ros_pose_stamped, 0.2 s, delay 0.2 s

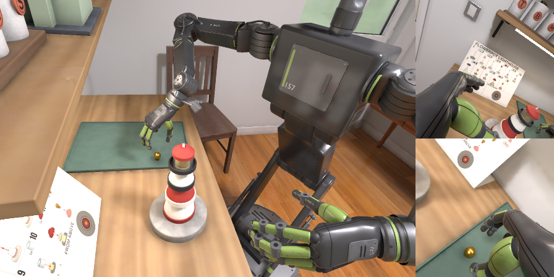R 410 -297 95, 0 -1 -100, 100 -9 0, 59, tips 15 10 125, 24 84 126, 6 84 125, -10 40 66, -22 39 60. L 475 199 307, -1 -93 -38, -100 1 0, 96, tips 15 12 123, 21 -106 124, 4 -106 125, -13 -107 122, -28 -104 102. Base. Camera 756 286 625, -57 -57 -59, -76 64 12
right_pose: {position: {x: 0.4096, y: -0.2973, z: 0.0949}, orientation: {x: 0.738, y: 0.675, z: -0.005, w: 0.005}}
right_gripper: {position: 0.0591}
right_thumb: {thumb_x: 0.0148, thumb_y: 0.0097, thumb_z: 0.1245}
right_index: {index_x: 0.0242, index_y: 0.0838, index_z: 0.1258}
right_middle: {middle_x: 0.0060, middle_y: 0.0837, middle_z: 0.1251}
right_ring: {ring_x: -0.0099, ring_y: 0.0401, ring_z: 0.0661}
right_little: {little_x: -0.0216, little_y: 0.0388, little_z: 0.0596}
left_pose: {position: {x: 0.4746, y: 0.1990, z: 0.3071}, orientation: {x: 0.585, y: -0.588, z: 0.392, w: 0.398}}
left_gripper: {position: 0.0960}
left_thumb: {thumb_x: 0.0151, thumb_y: 0.0120, thumb_z: 0.1231}
left_index: {index_x: 0.0211, index_y: -0.1057, index_z: 0.1242}
left_middle: {middle_x: 0.0040, middle_y: -0.1062, middle_z: 0.1253}
left_ring: {ring_x: -0.0125, ring_y: -0.1069, ring_z: 0.1215}
left_little: {little_x: -0.0281, little_y: -0.1044, little_z: 0.1022}
base: {forward: 0.0000, left: 0.0000, turn_left: 0.000}

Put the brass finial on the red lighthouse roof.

right_pose: {position: {x: 0.4093, y: -0.2985, z: 0.0821}, orientation: {x: 0.738, y: 0.675, z: -0.005, w: 0.005}}
right_gripper: {position: 0.0498}
right_thumb: {thumb_x: 0.0148, thumb_y: 0.0147, thumb_z: 0.1245}
right_index: {index_x: 0.0242, index_y: 0.0799, index_z: 0.1258}
right_middle: {middle_x: 0.0060, middle_y: 0.0786, middle_z: 0.1251}
right_ring: {ring_x: -0.0101, ring_y: 0.0401, ring_z: 0.0659}
right_little: {little_x: -0.0210, little_y: 0.0392, little_z: 0.0595}
left_pose: {position: {x: 0.4747, y: 0.1991, z: 0.3070}, orientation: {x: 0.585, y: -0.588, z: 0.392, w: 0.398}}
base: {forward: 0.0001, left: -0.0001, turn_left: 0.000}
